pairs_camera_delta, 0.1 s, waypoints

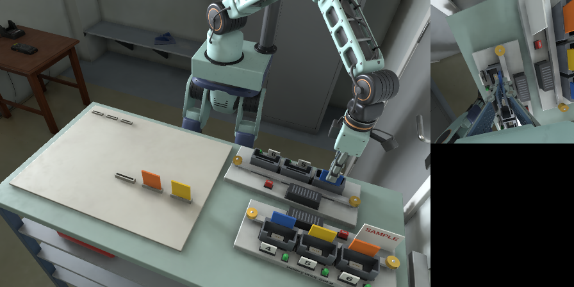R 319 83 850, -5 72 70, -41 62 -67, 4. Base. Camera 1616, 5 -72 -70

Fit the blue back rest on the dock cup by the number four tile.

position x=+0 y=+1 z=+1 rotation rx=+0.1 ry=+0.0 rz=-0.7 grip=+8 | base forward=+0 left=+0 turn_left=+0.0
